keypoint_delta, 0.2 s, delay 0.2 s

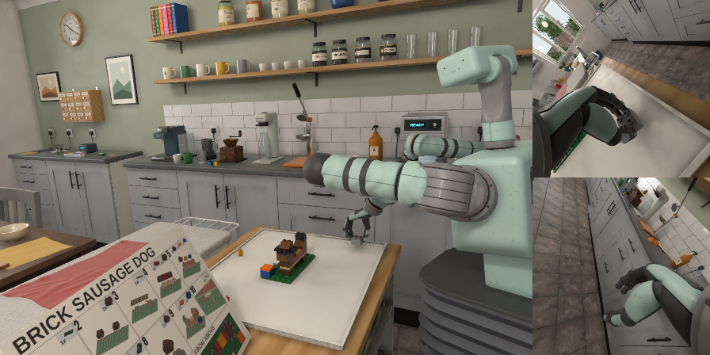R 490 389 1444, -2 100 2, -29 -3 96, 40, tips 13 13 104, 20 66 105, 5 66 105. L 277 488 1179, 0 100 0, 83 0 -56, 27, tips 13 -21 104, 20 -60 105, 5 -60 105. Base. Camera 1385, -1 22 98, 100 6 0

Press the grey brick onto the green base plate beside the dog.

R500500501501501495499501504t500500500i500500500m500500500 L418488531489501510512501491t502484495i499509498m500508498 B500500500
